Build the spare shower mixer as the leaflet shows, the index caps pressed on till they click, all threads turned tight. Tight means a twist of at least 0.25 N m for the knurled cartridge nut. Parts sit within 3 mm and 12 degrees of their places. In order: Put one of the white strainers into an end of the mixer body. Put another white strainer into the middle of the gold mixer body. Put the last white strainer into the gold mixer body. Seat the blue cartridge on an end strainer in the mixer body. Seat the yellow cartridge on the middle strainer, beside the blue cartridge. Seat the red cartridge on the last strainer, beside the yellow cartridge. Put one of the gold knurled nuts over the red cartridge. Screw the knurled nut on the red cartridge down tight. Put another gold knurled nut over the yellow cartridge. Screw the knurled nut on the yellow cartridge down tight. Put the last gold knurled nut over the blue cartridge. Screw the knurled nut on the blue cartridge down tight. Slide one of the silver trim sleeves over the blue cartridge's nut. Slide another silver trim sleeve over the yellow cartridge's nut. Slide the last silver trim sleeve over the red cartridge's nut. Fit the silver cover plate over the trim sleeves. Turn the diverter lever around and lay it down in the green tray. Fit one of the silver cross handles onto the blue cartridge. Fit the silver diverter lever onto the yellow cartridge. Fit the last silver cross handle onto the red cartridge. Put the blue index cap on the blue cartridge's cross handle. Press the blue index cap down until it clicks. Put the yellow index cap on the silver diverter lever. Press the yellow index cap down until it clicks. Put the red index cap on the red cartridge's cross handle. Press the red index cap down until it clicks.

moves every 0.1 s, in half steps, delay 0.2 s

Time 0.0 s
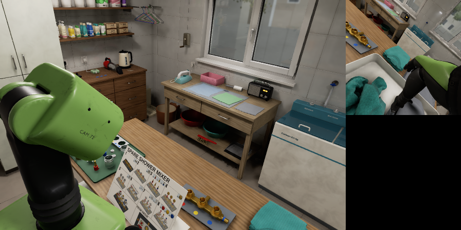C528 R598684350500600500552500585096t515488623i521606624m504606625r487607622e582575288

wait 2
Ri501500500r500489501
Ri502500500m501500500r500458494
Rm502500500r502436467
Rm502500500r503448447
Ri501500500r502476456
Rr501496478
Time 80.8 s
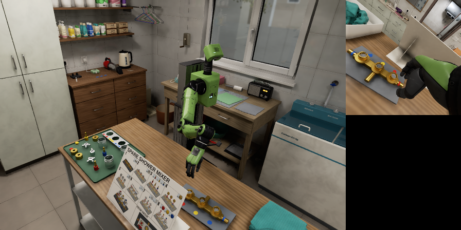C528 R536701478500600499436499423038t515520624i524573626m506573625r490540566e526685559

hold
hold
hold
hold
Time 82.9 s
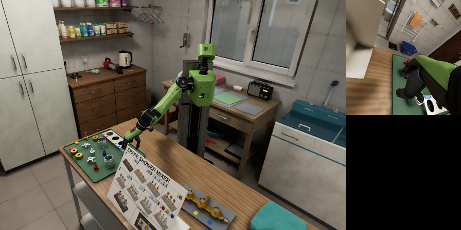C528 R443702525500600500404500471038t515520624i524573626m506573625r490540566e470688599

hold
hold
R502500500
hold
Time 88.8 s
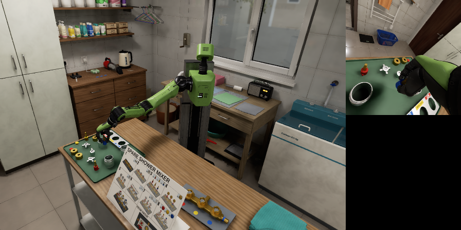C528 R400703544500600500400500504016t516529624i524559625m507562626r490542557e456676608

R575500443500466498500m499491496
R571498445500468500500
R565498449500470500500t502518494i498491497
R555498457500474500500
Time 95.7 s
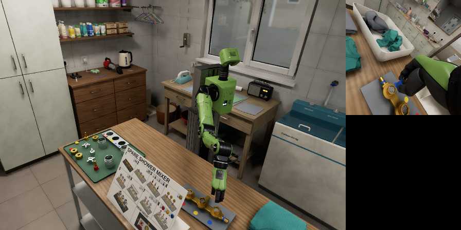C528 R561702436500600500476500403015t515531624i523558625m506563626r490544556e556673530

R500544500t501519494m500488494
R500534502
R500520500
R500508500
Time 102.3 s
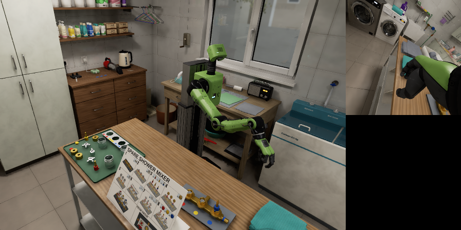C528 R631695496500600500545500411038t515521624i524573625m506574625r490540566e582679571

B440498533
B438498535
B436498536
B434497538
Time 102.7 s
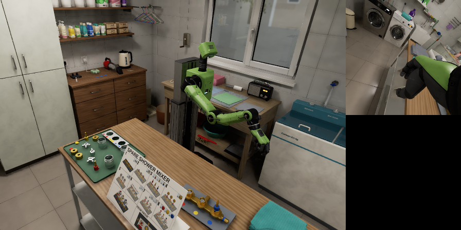C528 R634695522500600500554500416038t515521624i524573625m506574625r490540566e577679592

B431497539
B430497538
B428497539
B427497541
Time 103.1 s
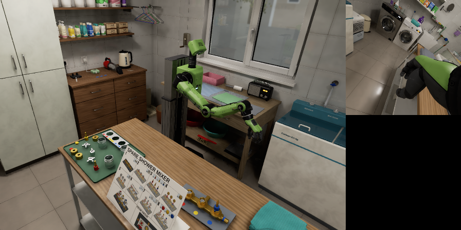C528 R633695553500600500563500423038t515521624i524573625m506574625r490540566e568679615

R500500502 B426497541
B425497541
B425497542
B424497543
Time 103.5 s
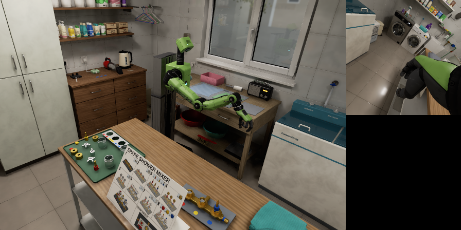C528 R627695586500600500572500431038t515521624i524573625m506574625r490540566e555679640

B424497543
B423497543
B424497543
B425497542
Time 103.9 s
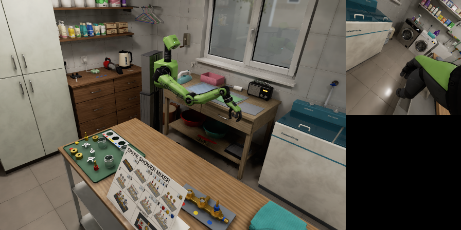C528 R617695620500600500581500441038t515521624i524573625m506574625r490540566e539679664

B426497542
B426497541
B427497541
B429497540
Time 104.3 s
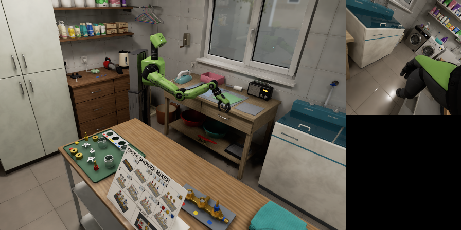C528 R603695652500600500588500452038t515521624i524573625m506574625r490540566e519679685

B431497539
B433497537
B435497536
B436497535
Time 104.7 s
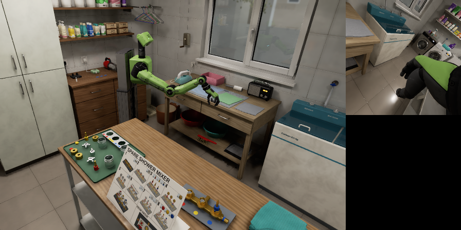C528 R585695680500600500593500463038t515521624i524573625m506574625r490540566e499679703

B440498532
B442498530
B445498530
B448498530
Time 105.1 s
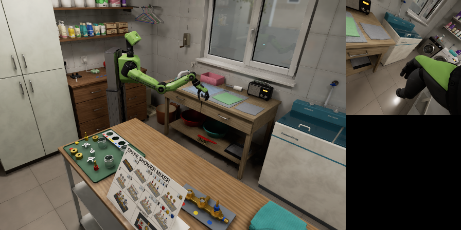C528 R567695703500600500596500474038t515521624i524573625m506574625r490540566e478679716

B451498527
B454498525
R500500498 B457498523
B461499520
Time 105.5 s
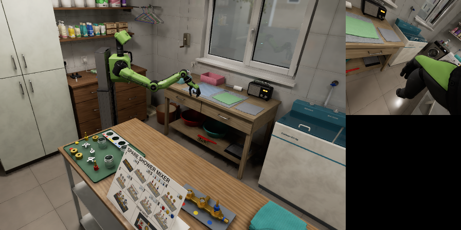C528 R550695721500600500598500483038t515521624i524573625m506574625r490540566e461679726

B465499516
R502502498 B469499515
B472499513
R502500500 B476499511
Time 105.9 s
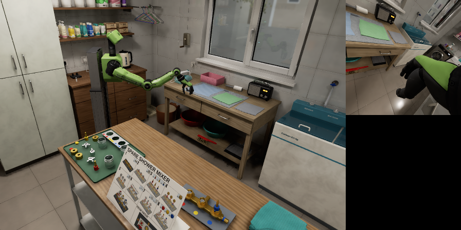C528 R536695733500600500599500489038t515521624i524573625m506574625r490540566e447679732

B480499508
B484500506
B489500504
B493500504
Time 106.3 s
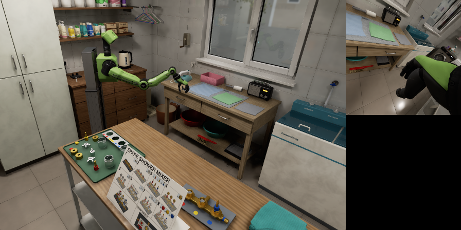C528 R527694740500600500600500494038t515521624i524573625m506574625r490540566e438679735

hold
B499500499
B500500492
B500500484
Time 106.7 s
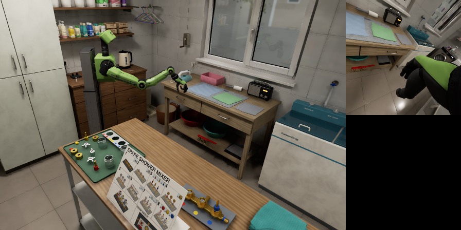C528 R524695741500600500600500494038t515521624i524573625m506574625r490540566e435679735

B500500475
R498500498 B500500467
B500500460
R500500498 B500500453
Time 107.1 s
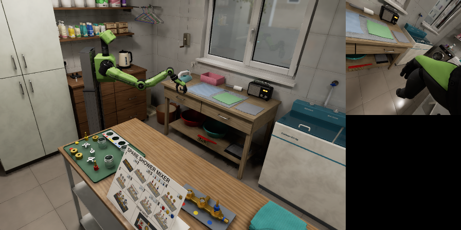C528 R522695732500600500599500490038t515521624i524573625m506574625r490540566e433679731

B500500446
B500500440
B500500435
R498500500 B500500430
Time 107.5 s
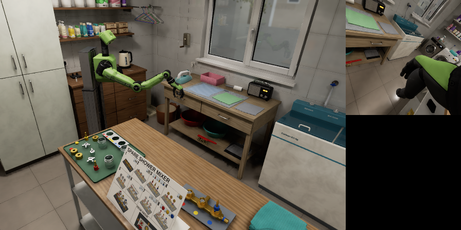C528 R515695706500600500597500476038t515521624i524573625m506574625r490540566e426679717

B500500426
R498500498500502500500 B499500422
B499500419
B500500418
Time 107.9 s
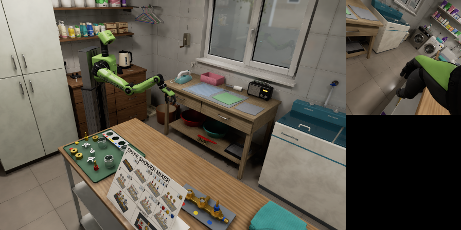C528 R496695670500600500590500456038t515521624i524573625m506574625r490540566e412679699

B500500417
B500500417
B499500416
B499499417
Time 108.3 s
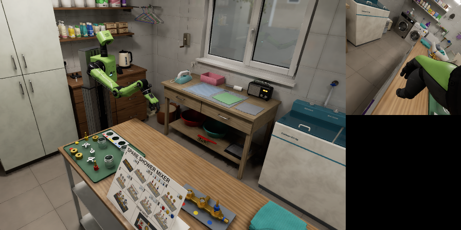C528 R465695633500600500576500435038t515521624i524573625m506574625r490540566e390679682

B500499419
B500499423
B500499427
B499499431
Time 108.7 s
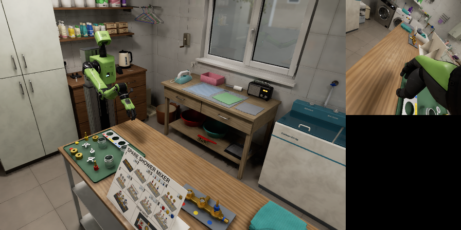C528 R425695605500600500558500418038t515521624i524573625m506574625r490540566e366679671

B499499435
B499499441
R502500500 B500499447
B500499454
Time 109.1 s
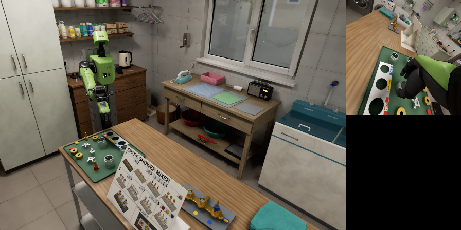C528 R388695589500600500539500408038t515521624i524573625m506574625r490540566e343679667

R502500500 B500499461
B499499468
R502498502500500500500 B499499476
B500499484
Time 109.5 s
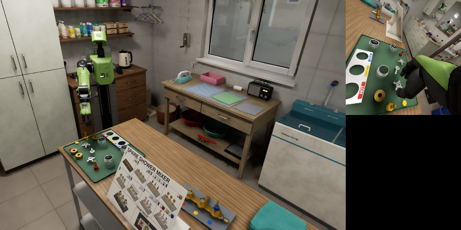C528 R361695583500600500526500403038t515521624i524573625m506574625r490540566e327679666

R504500500 B500499491
hold
hold
R500498504 B500500500
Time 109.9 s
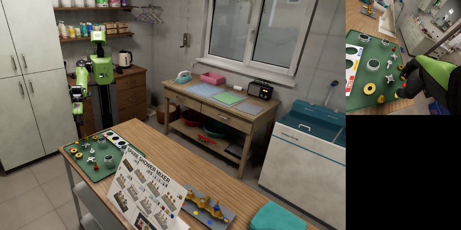C528 R351695582501600500521500402038t515521624i524573625m506574625r490540566e322679667

R500500512500500500500
R502502522
R502500532500498500500
R503498536
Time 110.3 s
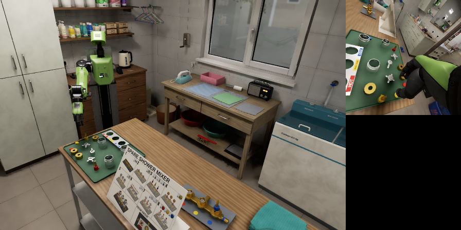C528 R351695583501600500521500402038t515521624i524573625m506574625r490540566e322680667

R502500524
hold
hold
R500500500
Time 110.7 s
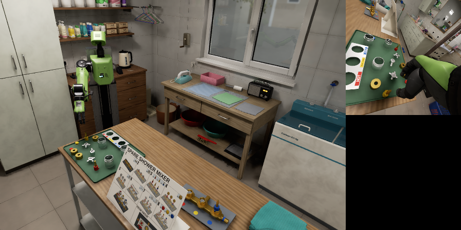C528 R351695589501600500522499402038t515521624i524573625m506574625r490540566e321686670

R500500502
R500514502
R500532500
R502550498
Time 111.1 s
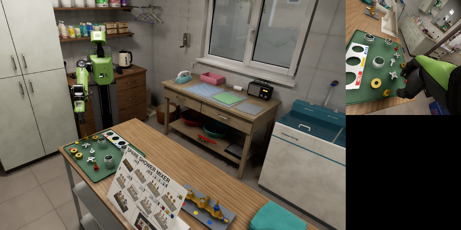C528 R351695589501600500522500402038t515521624i524573625m506574625r490540566e321686670

R502562500
R500574502
R500578500
R500576500500498500500
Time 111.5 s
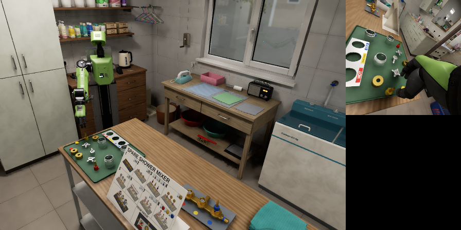C528 R351705589501600500522500402038t515521624i524573625m506574625r490540566e321691673

R500570500
R500558500
R500544500
R500528500
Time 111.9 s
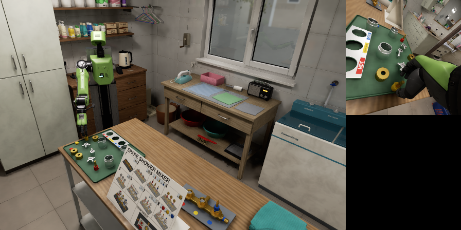C528 R351721589500600500522500402038t515521624i524573625m506574625r490540566e319697677

R500516502
R500508502
hold
hold
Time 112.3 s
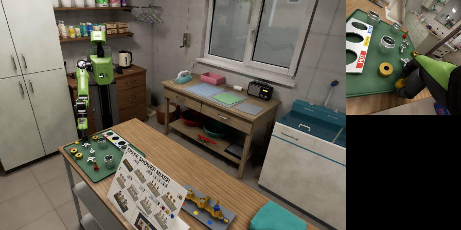C528 R351728590500600500522500402038t515521624i524573625m506574625r490540566e319699678

hold
Rt500505500i500495500m500495500
hold
Ri500495500m500495500
Rt500504500i500495500m500495500
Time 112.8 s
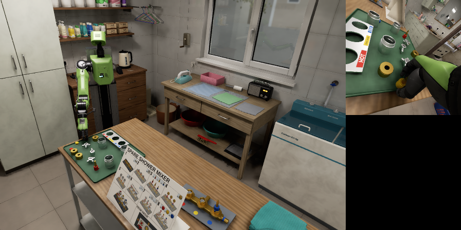C528 R351728590500600500522500402034t515523624i524571626m506571625r490540566e319700679

Rt500503500i500495500m500495500
Rt500504500i500495500m500495500
Rt500504500i500494500m500495500
Rt500504500i500494500m500495500
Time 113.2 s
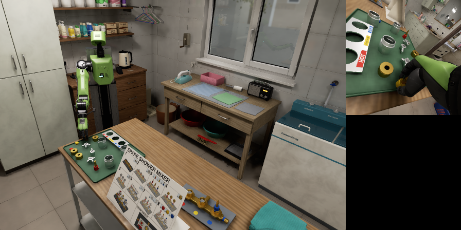C528 R351728590500600500522500402023t515527624i524565626m506565625r490540566e319700678

Rt500499500i500496500m501500500
Rt500507498i499497498m500497498r500500499
R500502500t501515495i499494497m500494496r500500497
hold
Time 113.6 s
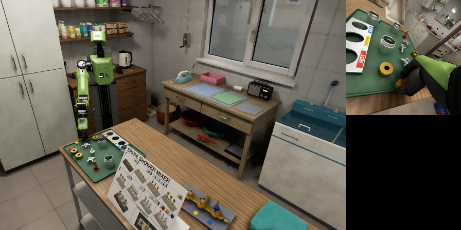C528 R351728590500600500522500402020t515528625i524561626m506563626r490540566e319700678

R500492500m500493498r500500497
R500478500t501513497r500500497
R500462500
R500448500i498493498r500500497
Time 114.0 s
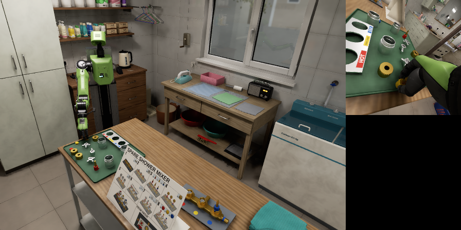C528 R351727590500600500522500402017t515530624i524561625m506563625r490540563e319699678

R500430500500500500500
R500414500m499493497r500501497
R500410500t502514496r500501497
R500416500
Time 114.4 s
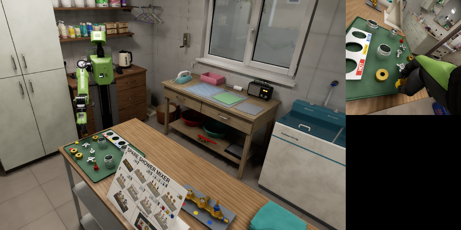C528 R351715590500600500522500402017t515530624i524561625m507563625r490540559e319696676

R500428500
R500444500500498500500r500501499
R500464500
R500484500
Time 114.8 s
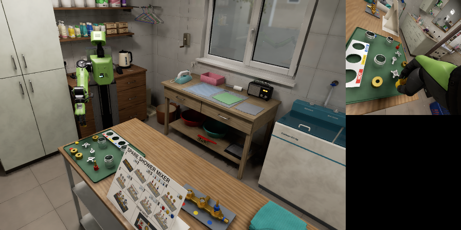C528 R351698589500600500522500402017t516530624i523561625m506562625r490541557e321688671

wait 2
R500500500500500500500
hold
B501500504
B501500510
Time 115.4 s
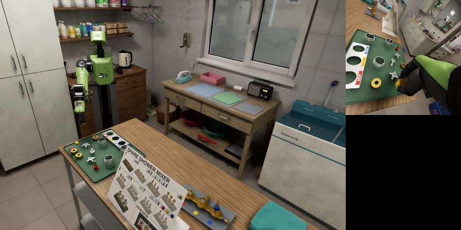C528 R351695589500600500523500403017t516530624i523561625m506562625r490542556e322685670

Rt500514496r500501499 B502500519
B504500526
R504500500 B505500533
B505500540
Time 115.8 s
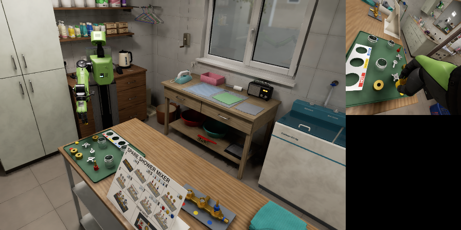C528 R356695590500600500525500403017t516530624i523561625m506562625r490543556e325685669

B506500547
R500498502 B508500553
B508500558
Rt501515495m500493497 B509501564
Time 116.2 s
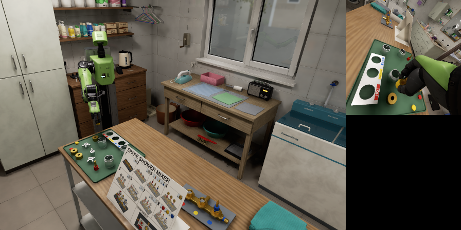C528 R379695591500600500536500407017t515530624i523561625m506562625r490543555e338685667

R502500502 B510501569
B510501572
Rt501515495i499492498m500492497 B510501575
B511501579
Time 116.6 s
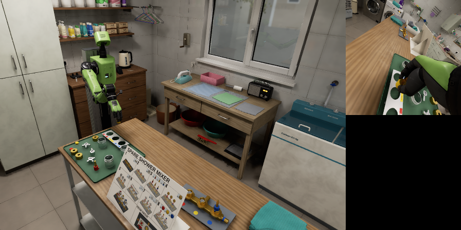C528 R415695600500600500553500415017t515530624i523561625m506562625r490543555e360685666

B512501582
B512501585
R502500502 B512501586
B512501585
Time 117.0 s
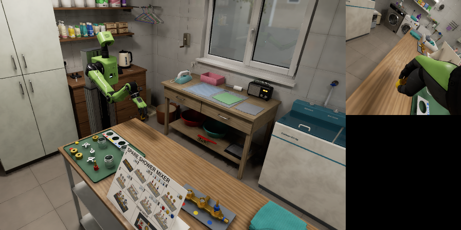C528 R455695620500600500571500430017t515530624i524561626m506562625r490543555e387685672

R500498502 B512501584
B512501585
B511501584
B511501580
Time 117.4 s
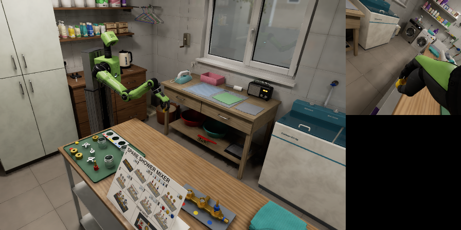C528 R493695651500600500587500450017t515530624i524561626m506563625r490543555e414685684

B511501577
B511501573
B510501569
B509501564
